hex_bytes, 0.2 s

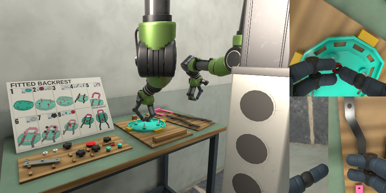R 312 239 1111, 4 100 4, -73 5 -68, 24, tips 0 -21 129, 12 20 131, -12 20 131. L -7 294 882, -9 99 5, -86 -11 50, 2, tips 0 10 129, 12 -11 130, -12 -8 130. Base. Camera 355, 0 19 98, 100 0 0

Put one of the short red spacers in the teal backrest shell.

800800800800800800CF48008008008008008008008008007FA7F2804800800800FFF800800800800800800800800800800800800
